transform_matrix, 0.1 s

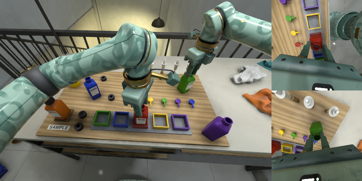R 575 -234 136, 0 0 -100, 49 -87 0, 24. L 384 -11 143, -4 -11 -99, -93 38 0, 41. Base. Head 2 50. Camera 189 3 464, 64 2 -77, 4 -100 0
right matrix: 0.870 0.493 0.000 0.575 0.493 -0.870 -0.002 -0.234 -0.001 0.002 -1.000 0.136; gripper: 0.024
left matrix: -0.374 -0.926 -0.044 0.384 -0.919 0.377 -0.114 -0.011 0.122 -0.002 -0.992 0.143; gripper: 0.041
base: 0.000 0.000 0.000
head: 0.036 0.874

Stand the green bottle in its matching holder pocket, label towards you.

right matrix: 0.870 0.493 0.000 0.575 0.493 -0.870 -0.002 -0.234 -0.001 0.002 -1.000 0.135; gripper: 0.020
left matrix: -0.366 -0.929 -0.044 0.384 -0.922 0.369 -0.115 -0.011 0.123 -0.001 -0.992 0.147
